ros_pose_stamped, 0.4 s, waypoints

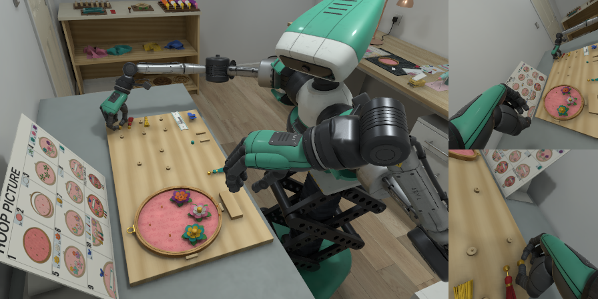R 724 -286 842, 1 1 -100, 70 71 1, 2, tips 17 33 107, 20 56 109, 7 44 68, -10 40 59, -21 41 54. L 440 382 1157, 20 -16 -97, -77 59 -26, 12, tips 15 -33 125, 21 -60 125, 4 -60 126, -12 -61 122, -28 -63 109. Base. Camera 583 724 1504, -21 -76 -61, -97 22 6
right_pose: {position: {x: 0.7241, y: -0.2861, z: 0.8421}, orientation: {x: 0.381, y: 0.924, z: 0.005, w: 0.002}}
right_gripper: {position: 0.0018}
right_thumb: {thumb_x: 0.0172, thumb_y: 0.0333, thumb_z: 0.1070}
right_index: {index_x: 0.0197, index_y: 0.0564, index_z: 0.1087}
right_middle: {middle_x: 0.0067, middle_y: 0.0438, middle_z: 0.0675}
right_ring: {ring_x: -0.0095, ring_y: 0.0399, ring_z: 0.0595}
right_little: {little_x: -0.0209, little_y: 0.0407, little_z: 0.0538}
left_pose: {position: {x: 0.4398, y: 0.3824, z: 1.1566}, orientation: {x: -0.439, y: 0.889, z: -0.118, w: 0.054}}
left_gripper: {position: 0.0120}
left_thumb: {thumb_x: 0.0147, thumb_y: -0.0333, thumb_z: 0.1247}
left_index: {index_x: 0.0210, index_y: -0.0601, index_z: 0.1253}
left_middle: {middle_x: 0.0041, middle_y: -0.0603, middle_z: 0.1256}
left_ring: {ring_x: -0.0125, ring_y: -0.0611, ring_z: 0.1218}
left_little: {little_x: -0.0275, little_y: -0.0630, little_z: 0.1093}
base: {forward: 0.0000, left: 0.0000, turn_left: 0.000}

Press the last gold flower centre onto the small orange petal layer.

right_pose: {position: {x: 0.7123, y: -0.2617, z: 0.8755}, orientation: {x: 0.381, y: 0.924, z: 0.002, w: -0.001}}
right_gripper: {position: 0.0000}
right_thumb: {thumb_x: 0.0176, thumb_y: 0.0404, thumb_z: 0.1036}
right_index: {index_x: 0.0200, index_y: 0.0489, index_z: 0.1048}
right_middle: {middle_x: 0.0067, middle_y: 0.0438, middle_z: 0.0640}
right_ring: {ring_x: -0.0096, ring_y: 0.0404, ring_z: 0.0578}
right_little: {little_x: -0.0210, little_y: 0.0406, little_z: 0.0521}
left_pose: {position: {x: 0.4404, y: 0.3827, z: 1.1561}, orientation: {x: -0.439, y: 0.889, z: -0.118, w: 0.054}}
left_gripper: {position: 0.0121}
left_thumb: {thumb_x: 0.0146, thumb_y: -0.0329, thumb_z: 0.1246}
left_index: {index_x: 0.0210, index_y: -0.0601, index_z: 0.1256}
left_middle: {middle_x: 0.0041, middle_y: -0.0605, middle_z: 0.1257}
left_ring: {ring_x: -0.0125, ring_y: -0.0608, ring_z: 0.1218}
left_little: {little_x: -0.0273, little_y: -0.0634, little_z: 0.1093}
base: {forward: 0.0002, left: 0.0005, turn_left: 0.000}
